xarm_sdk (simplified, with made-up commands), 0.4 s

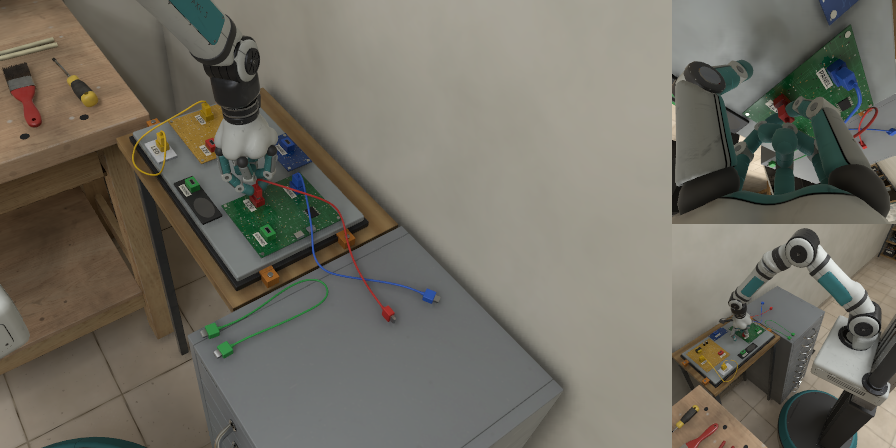R 607 53 70, 1 -15 -99, -22 -96 15, 55, tips 0 -65 147, 12 0 145, -9 -15 108, 14 -19 85, -10 1 144. Base. Camera 124 -575 853, 50 44 -74, 71 -70 6
arm.set_servo_cartesian([606.9, 52.8, 69.9, 171.5, -2.7, -12.5])
arm.set_gripper_position(296)
arm.move_thumb(0.0, -65.5, 146.8)
arm.move_index(12.4, 0.0, 144.9)
arm.move_middle(-9.2, -15.1, 107.7)
arm.move_ring(14.2, -18.7, 84.7)
arm.move_little(-10.0, 0.5, 143.6)
base.move(0.0, 0.0, 0.0)

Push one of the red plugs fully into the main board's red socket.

arm.set_servo_cartesian([605.4, 54.4, 66.4, 182.0, -3.8, -11.2])
arm.set_gripper_position(303)
arm.move_thumb(0.0, -65.7, 146.8)
arm.move_index(-2.2, 0.8, 136.6)
arm.move_middle(-12.4, -17.9, 96.1)
arm.move_ring(12.7, -17.2, 93.0)
arm.move_little(3.3, 0.4, 136.1)
base.move(-0.1, -0.1, 0.0)
